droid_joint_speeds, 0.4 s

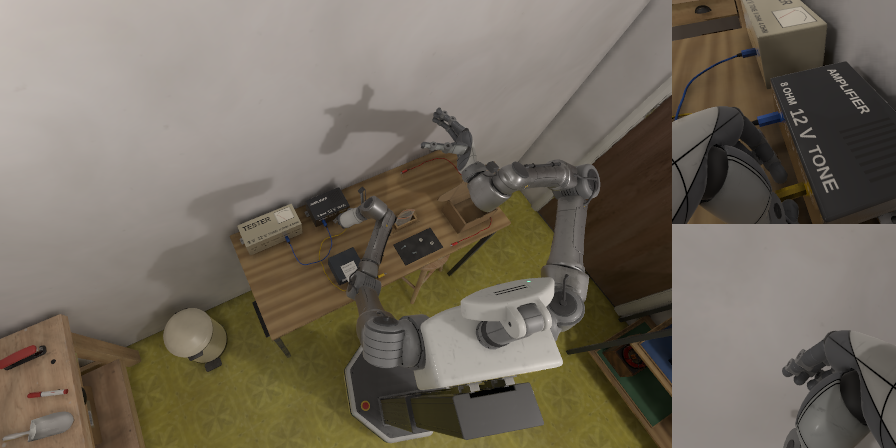R joints 86 48 -38 127 -154 83 -17, 595 20 735, 55 83 12, 83 -55 -5, 104, tips 9 -10 133, 25 112 135, 7 113 135, -11 113 131. L joints 33 2 -24 61 -17 -94 149, 706 209 37, 47 -3 -88, 32 -92 21, 9, tips 17 -32 122, 18 -68 124, 7 -47 76, -11 -43 68. Torso joints 895. Base. Camera -22 416 1521, 42 -10 -90, -16 -99 4

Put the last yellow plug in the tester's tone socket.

[0.00, 0.00, 0.00, 0.00, 0.00, 0.00, 0.00, 0.00, 0.000, 0.000, 0.000, 0.000, 0.000, 0.000, 0.000, 0.000, 0.000, 0.000, 0.000, 0.000, -0.14, 0.05, -0.05, 0.55, -0.04, -0.33, -0.18, 0.92, -0.001, 0.000, -0.002, 0.000, 0.000, 0.000, 0.001, -0.002, 0.004, -0.002, 0.000, 0.003, -0.001, 0.000, 0.000, 0.000]
